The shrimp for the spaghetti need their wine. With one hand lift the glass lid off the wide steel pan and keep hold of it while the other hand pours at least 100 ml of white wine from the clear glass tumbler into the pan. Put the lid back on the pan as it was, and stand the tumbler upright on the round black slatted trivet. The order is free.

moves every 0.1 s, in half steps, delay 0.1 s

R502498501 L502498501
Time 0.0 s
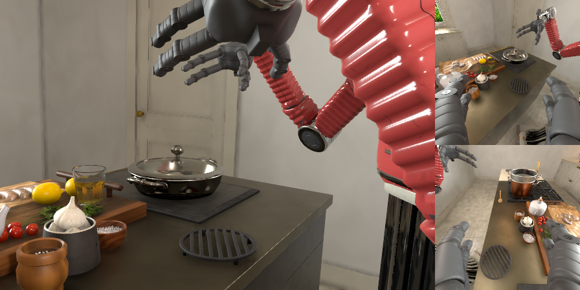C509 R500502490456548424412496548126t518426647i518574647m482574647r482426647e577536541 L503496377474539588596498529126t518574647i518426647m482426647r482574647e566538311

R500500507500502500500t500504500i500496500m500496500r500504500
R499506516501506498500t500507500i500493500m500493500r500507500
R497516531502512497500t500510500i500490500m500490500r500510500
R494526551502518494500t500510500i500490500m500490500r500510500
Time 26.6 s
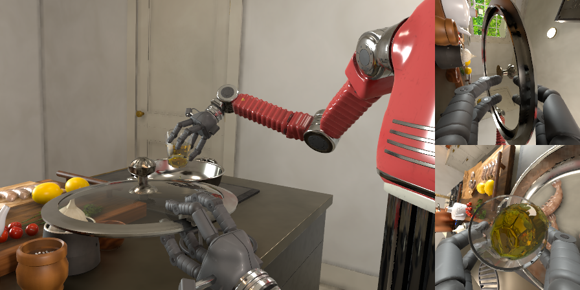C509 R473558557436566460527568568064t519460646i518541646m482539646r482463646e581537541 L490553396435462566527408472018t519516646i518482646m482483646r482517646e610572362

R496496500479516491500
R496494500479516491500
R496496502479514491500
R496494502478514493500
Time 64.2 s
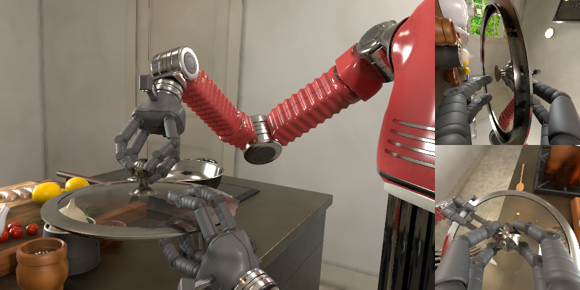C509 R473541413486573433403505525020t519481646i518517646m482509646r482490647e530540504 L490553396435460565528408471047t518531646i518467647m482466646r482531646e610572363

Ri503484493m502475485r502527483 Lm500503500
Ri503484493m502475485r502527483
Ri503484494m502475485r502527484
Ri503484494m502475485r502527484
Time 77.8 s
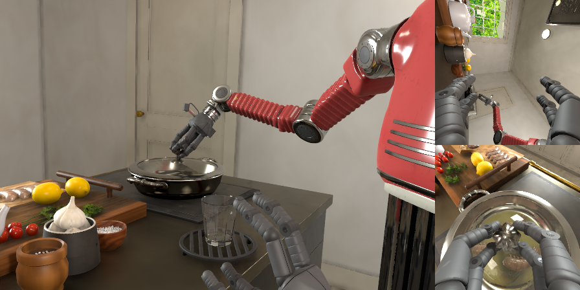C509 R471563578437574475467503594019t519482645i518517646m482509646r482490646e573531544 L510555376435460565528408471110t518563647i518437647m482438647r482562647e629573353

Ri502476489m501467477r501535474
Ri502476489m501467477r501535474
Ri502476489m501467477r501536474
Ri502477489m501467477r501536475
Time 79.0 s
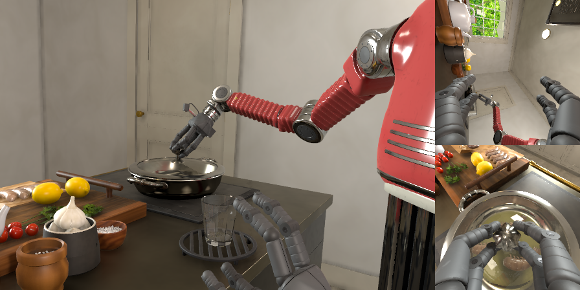C509 R471563578437574475467503594019t519482645i518517646m482509646r482490646e573531544 L510555376435460565528408471110t518563647i518437647m482438647r482562647e629573353

Ri502477489m501467477r501536474
Ri502477489m501467477r501536474
Ri501477489m501467477r501536474
Ri501477489m501467477r501536474
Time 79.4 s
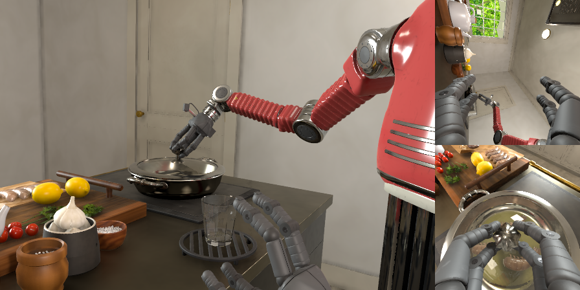C509 R471563578437574475467503594019t519482645i518517646m482509646r482490646e573531544 L510555376435460565528408471110t518563647i518437647m482438647r482562647e629573353

Ri501477489m501467477r501536474
R498496499i501477489m501467477r501536474
R495500497t500509497i501483494m501475486r501527484
Rt500503499i500495498m500492496r500508496
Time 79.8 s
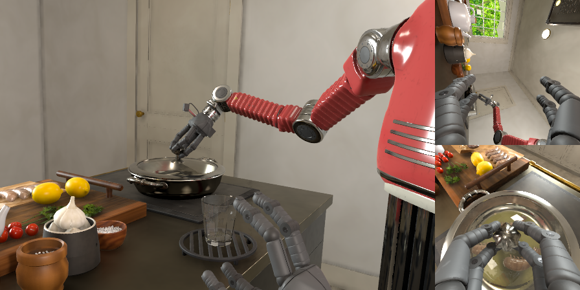C509 R470563578437574475467503594019t519481645i518517646m482509646r482490646e573530544 L511555376435460565528408471110t518563647i518437647m482438647r482562647e629573353

Rt500499500i500501500m500501500r500499500
hold
Rt500499500m500502500r500499500
Ri500501500r500499500
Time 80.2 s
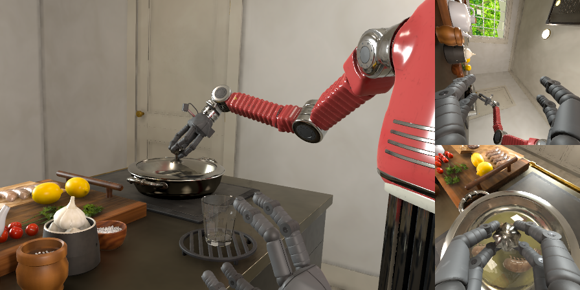C509 R470563578437574475466503594023t519480646i518519646m482510646r482488647e573530544 L511555376435460565528408471110t518563647i518437647m482438647r482562647e629573353

Rt499497500i500503500m500504500r500496500
Rt499491500i500508500m500511500r500490499
Rt499485500i500513500m500520500r500481499
Rt500486501i500513501r500483500
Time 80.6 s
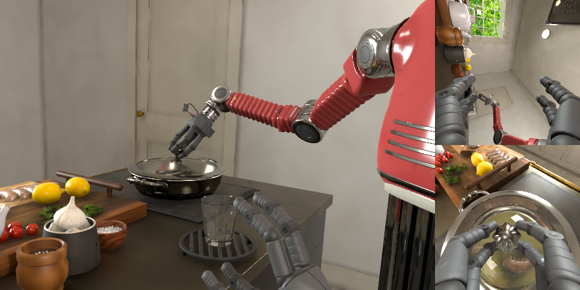C509 R470563578437574475467503594038t518471646i518525646m482520646r482480646e573531544 L510555376435460565528408471110t518563647i518437647m482438647r482562647e629573353

Rt500494501i500506501m500511501r500490501
Rt500501501i500500501m500503501
Rt500504500i500498500
Rt500504500
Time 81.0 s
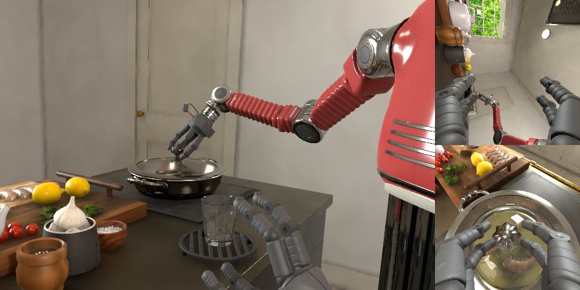C509 R470563578437574475467503594049t518466647i518531647m482530647r482470647e573531544 L510555376435460565528408471110t518563647i518437647m482438647r482562647e629573353

Rt500504500
hold
R502496501t500498500i500502500m500503500r500497500
R503494502t500494500i500506500m500507500r500494500
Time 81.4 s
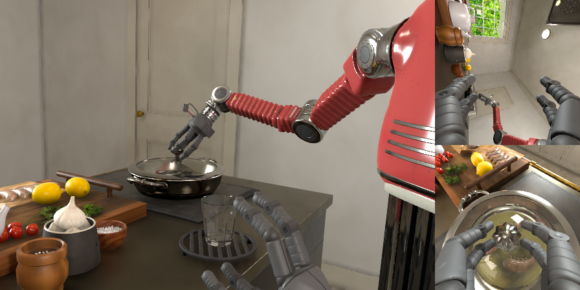C509 R470563578437574475467503594045t518470647i518531647m482530647r482469647e573530544 L510555376435460565528408471110t518563647i518437647m482438647r482562647e629573353

R506490502t500490500i500509500m500510500r500491500
R514480504t500489500i500511500m500511500r500489500
R522468507t500489500i500512500m500512500r500488500
R530454512t500489500i500512500m500512500r500488500
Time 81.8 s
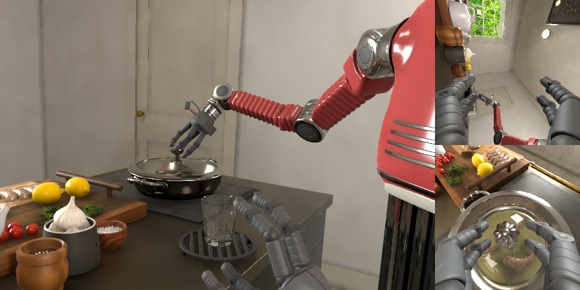C509 R473559579437574475467503594068t518457647i518542647m482542647r482458647e575530545 L510555376435460565528408471110t518563647i518437647m482438647r482562647e629573353

R538440515t500489500i500512500m500512500r500488500
R546424518t500489500i500512500m500512500r500488500
R547418519t500488500i500512500m500512500r500488500
R546420518t500489500i500512500m500512499r500488499e514482511
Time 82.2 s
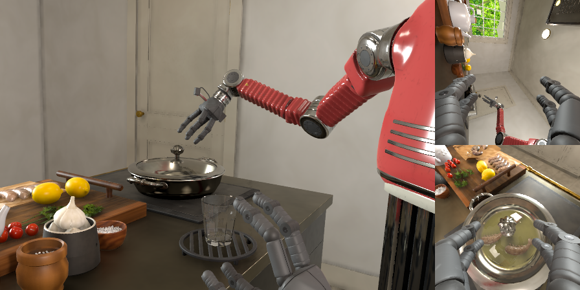C509 R482545582437574475467503594097t518443647i518556647m482556647r482444647e580526548 L511555376436460565528408471110t518563647i518437647m482438647r482562647e629573353

R540434516500500500500t500489499i500512499m500511499r500488499e509486508
R527454510t500488499i500512499m500511499r500488499e506490506
R516472505t500490500i500511500m500511500r500489500
R508486503i500507500
